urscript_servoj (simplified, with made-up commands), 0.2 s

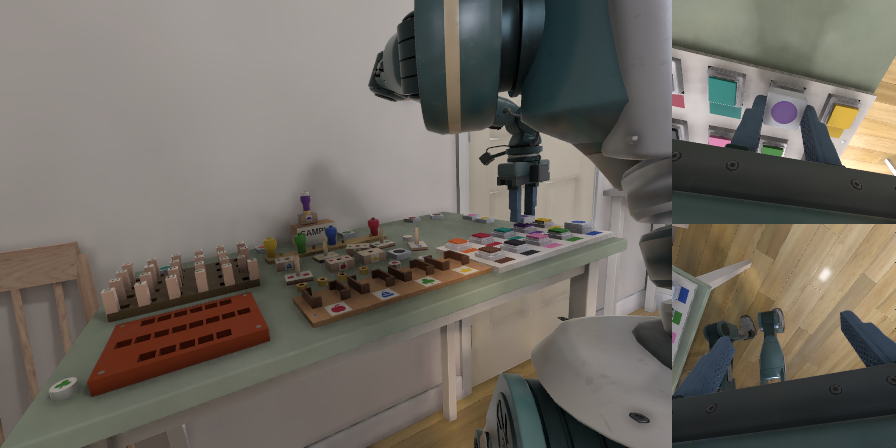R joints 106 63 -85 115 -75 104 -125, 384 -271 235, 0 0 -100, 0 -100 0, 110. L joints 102 24 -116 99 -82 68 -63, 445 81 47, -1 0 -100, 71 -70 0, 36. Torso joints 323. Base. Camera -361 210 211, 91 37 -20, 36 -93 -10
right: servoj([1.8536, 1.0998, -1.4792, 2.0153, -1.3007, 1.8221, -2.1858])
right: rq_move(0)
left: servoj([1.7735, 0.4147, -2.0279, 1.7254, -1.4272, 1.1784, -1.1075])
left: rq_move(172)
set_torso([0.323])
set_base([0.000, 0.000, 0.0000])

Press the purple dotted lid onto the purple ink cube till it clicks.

left: servoj([1.7698, 0.4061, -2.0286, 1.7218, -1.4369, 1.1723, -1.1011])
left: rq_move(192)
